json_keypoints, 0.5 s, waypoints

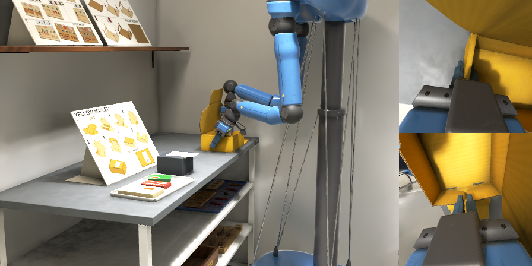R 403 -147 73, 1 0 -100, 100 1 1, 9. L 418 89 35, 53 1 -85, 2 -100 -1, 13. Base. Camera -306 2378 492, 32 -93 -16, -94 -33 0
{"right": {"points": [402.0, -146.1, 193.1, 388.1, -146.8, 73.0, 417.6, -146.4, 73.2]}, "left": {"points": [354.8, 87.7, 136.9, 418.3, 72.5, 34.9, 417.8, 105.8, 35.1]}, "base": [0.0, 0.0, 0.000]}

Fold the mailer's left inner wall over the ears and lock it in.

{"right": {"points": [401.7, -146.2, 182.8, 386.2, -146.6, 62.8, 416.1, -146.2, 62.7]}, "left": {"points": [355.1, 89.4, 124.2, 419.0, 74.9, 22.5, 418.6, 105.2, 22.5]}, "base": [0.0, 0.1, 0.000]}
